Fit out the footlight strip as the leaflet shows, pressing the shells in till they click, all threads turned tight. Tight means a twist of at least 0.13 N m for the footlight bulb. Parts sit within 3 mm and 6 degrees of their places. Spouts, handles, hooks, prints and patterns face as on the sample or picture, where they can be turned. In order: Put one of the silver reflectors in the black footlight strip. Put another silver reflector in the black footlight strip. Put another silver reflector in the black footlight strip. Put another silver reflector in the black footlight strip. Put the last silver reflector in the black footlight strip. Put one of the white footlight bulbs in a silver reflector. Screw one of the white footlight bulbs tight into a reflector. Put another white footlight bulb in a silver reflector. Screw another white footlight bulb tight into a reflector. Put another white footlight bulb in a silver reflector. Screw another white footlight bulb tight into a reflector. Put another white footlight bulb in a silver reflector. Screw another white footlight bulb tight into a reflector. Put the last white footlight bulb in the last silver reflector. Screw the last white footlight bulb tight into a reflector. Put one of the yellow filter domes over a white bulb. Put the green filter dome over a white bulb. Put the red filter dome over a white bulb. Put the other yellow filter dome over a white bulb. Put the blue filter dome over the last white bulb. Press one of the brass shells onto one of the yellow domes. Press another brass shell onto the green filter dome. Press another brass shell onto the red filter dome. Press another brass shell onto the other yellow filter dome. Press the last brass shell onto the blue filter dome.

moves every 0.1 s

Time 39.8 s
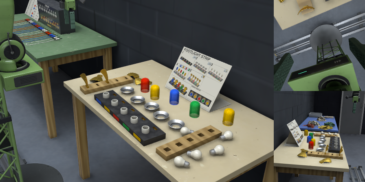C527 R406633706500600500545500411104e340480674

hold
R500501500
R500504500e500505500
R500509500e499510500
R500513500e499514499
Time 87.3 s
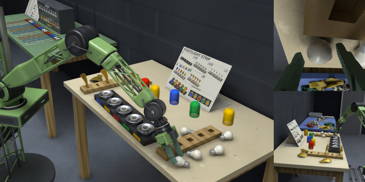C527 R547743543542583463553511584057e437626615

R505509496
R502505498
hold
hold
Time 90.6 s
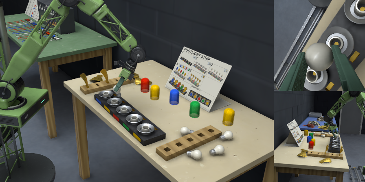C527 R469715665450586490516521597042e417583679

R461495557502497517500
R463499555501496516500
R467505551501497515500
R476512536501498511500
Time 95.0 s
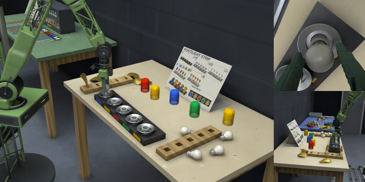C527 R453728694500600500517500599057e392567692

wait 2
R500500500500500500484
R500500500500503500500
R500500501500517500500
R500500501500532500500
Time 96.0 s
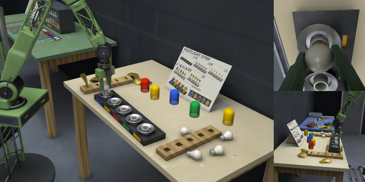C527 R453729694500600500578500563043e393567692

R500500500500540500500
R500500500500540500500
R500500500500540500500
R500500500500540500500
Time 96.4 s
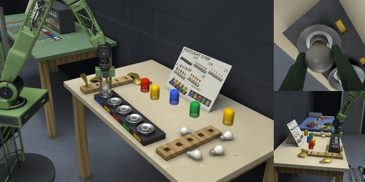C527 R454729694500600500600500507043e393567692

R500500500500541500500
R499500499500541500500
R499500499500540500500
R499500500500540500500
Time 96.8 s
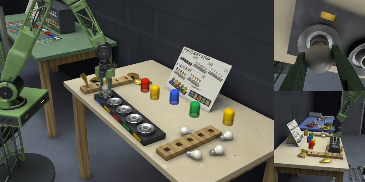C527 R454729694500600500585500448043e393567692

R499500500500540500500
R499500500500540500500
R499500499500540500500
R499500500500540500500
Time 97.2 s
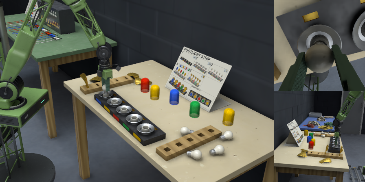C527 R454729694500600500540500408043e393567691

R499500500500541500500
R499500500500541500500
R499500500500540501500
R499500500500540501500
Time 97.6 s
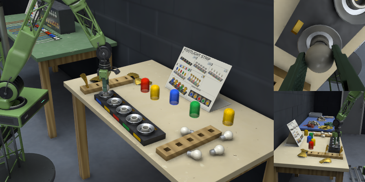C527 R454729694500600500479500402043e393567692

R499500500500540500500
R499500500500540500500
R499500500500540500500
R499500500500541500500
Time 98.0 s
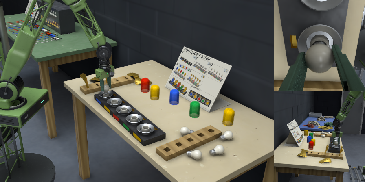C527 R454729694500600500427500432043e393567692

R499500500500541500500
R499500501500540500500
R499500501500540500500
R499500501500540500500
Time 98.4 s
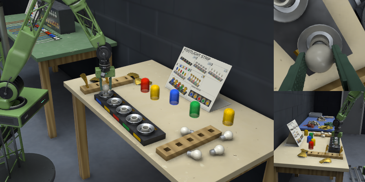C527 R454729694500600500401500488043e393567692

R499500500501540500500
R499500501501540500500
R500500501500540500500
R500500501500540500500
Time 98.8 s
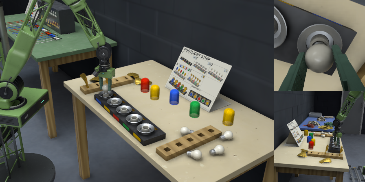C527 R454729694500600500412500547043e393567692

R500500500500541500500
R500500500500541500500
R500500501500540500500
R500500501500537500500
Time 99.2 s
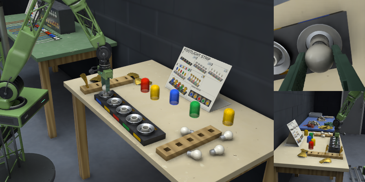C527 R453729694500600500455500589043e393567692

R500500500500523500500
R500500500500508500500
hold
hold
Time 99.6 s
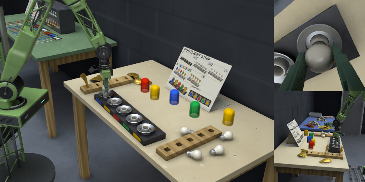C527 R453729694500600500475500597043e393567692

R500500500500500500512
hold
hold
hold
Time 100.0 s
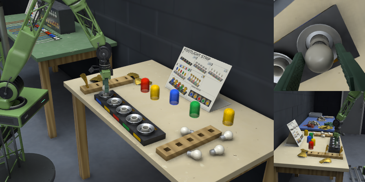C527 R453729694500600500475500597055e393567692

R500500500500497500500
R500500500500483500500
R500500500500467500500
R500500500500460500500
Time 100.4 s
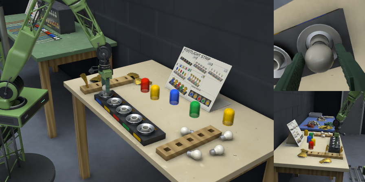C527 R453729694500600500451500587055e393567692

R500500500500460500500
R500500500500460500500
R500500500500459500500
R500500500500459500500
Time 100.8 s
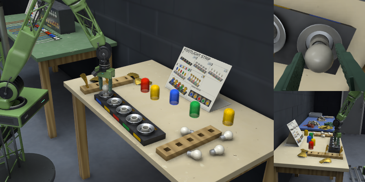C527 R453729694500600500409500542055e393567692

R500500500500460500500
R500500500500460500500
R500500500500460500500
R500500500500460500500
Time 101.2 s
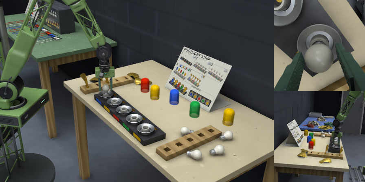C527 R453729694501600500402500482055e393567692

R500500500500459500500
R500500500500459500500
R500500500500460500500
R500500500500460500500
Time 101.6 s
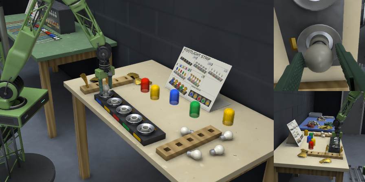C527 R453729694501600500425501434055e393567691

R500500500500460500500
R500500500500460500500
R500500500499459500500
R500500500499459500500
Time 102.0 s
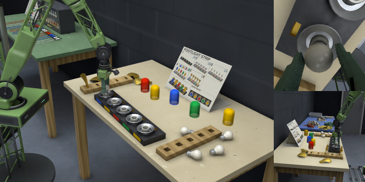C527 R453729694500600500485500401055e393567692

R500500501500460500500
R500500500500460500500
R500500500500459500500
R500500500500459500500
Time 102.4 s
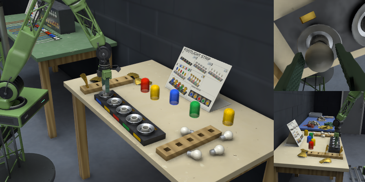C527 R453729694500600500545500411055e393567692

R500500500500460500500
R500500500500460500500
R500500500500460500500
R500500500500460500500
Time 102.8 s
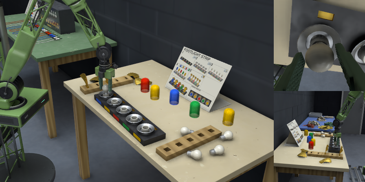C527 R453729694500600500588500453055e393567691

R500500500500459500500
R500500500499459500500
R500500500499460500500
R500500500500460500500
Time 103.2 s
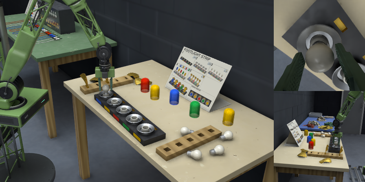C527 R453729694500600500599500513055e393567692

R500500500500460500500
R500500500500460500500
R500500500500462500500
R500500499500476500500
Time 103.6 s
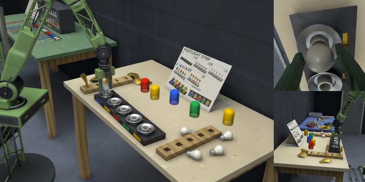C527 R453729694500600500579500562055e393567692

R500500500
hold
hold
R500500500500500500487
hold
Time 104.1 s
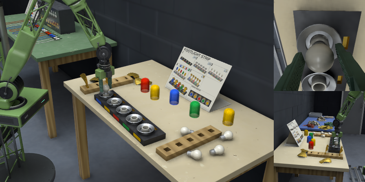C527 R453729694500600500569500572055e393567692

hold
hold
R500500500500510500500
R500500500500526500500
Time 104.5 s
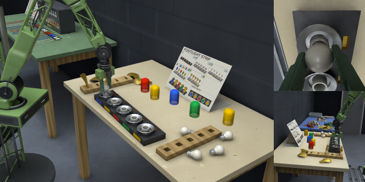C527 R454729694500600500573500568043e393567692

R500500500500537500500
R500500500500540500500
R500500500500540500500
R500500500500540500500
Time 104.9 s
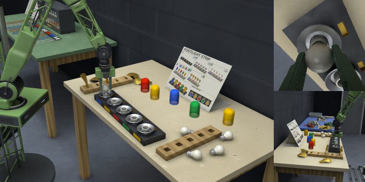C527 R454730694500600500599500516043e393568692

R500500500500541500500
R500500500500541500500
R499500500500540500500
R499500500500540500500
